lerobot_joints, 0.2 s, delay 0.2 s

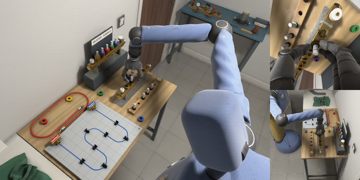R joints 108 52 -115 102 -78 8 97, 756 -396 134, 0 -1 -100, 75 66 0, 26, tips 0 -25 176, 15 24 178, -15 24 178. Torso joints 737. Camera 85 301 1118, 45 -49 -75, -67 -74 9
{"j1.pos": 107.9, "j2.pos": 52.1, "j3.pos": -114.7, "j4.pos": 102.1, "j5.pos": -77.9, "j6.pos": 7.9, "j7.pos": 97.5, "grip.pos": 17, "thumb_x.pos": 0.0, "thumb_y.pos": -25.0, "thumb_z.pos": 176.0, "index_x.pos": 15.2, "index_y.pos": 23.8, "index_z.pos": 177.6, "middle_x.pos": -15.2, "middle_y.pos": 23.7, "middle_z.pos": 177.9, "t1.pos": 736.5}

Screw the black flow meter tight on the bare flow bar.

{"j1.pos": 110.4, "j2.pos": 51.2, "j3.pos": -118.6, "j4.pos": 101.9, "j5.pos": -75.8, "j6.pos": 9.3, "j7.pos": 53.4, "grip.pos": 18, "thumb_x.pos": 0.0, "thumb_y.pos": -25.8, "thumb_z.pos": 176.0, "index_x.pos": 15.2, "index_y.pos": 24.0, "index_z.pos": 177.5, "middle_x.pos": -15.2, "middle_y.pos": 23.9, "middle_z.pos": 177.8, "t1.pos": 735.6}
